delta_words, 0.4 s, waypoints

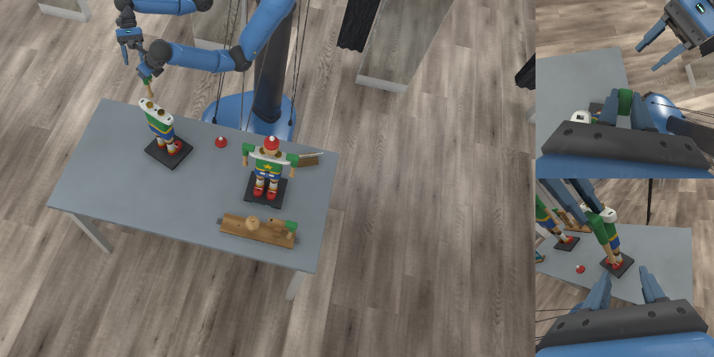R -460 1334 1174, 16 56 -82, -98 0 -19, 50. L -394 1278 1070, -44 85 31, 58 0 81, 25. Base. Camera 1637, 5 89 45, 100 -5 0

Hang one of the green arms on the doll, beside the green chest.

R down 1 L right 4 near 2 tipaway 1 tipleft 1 close 25 B500500500
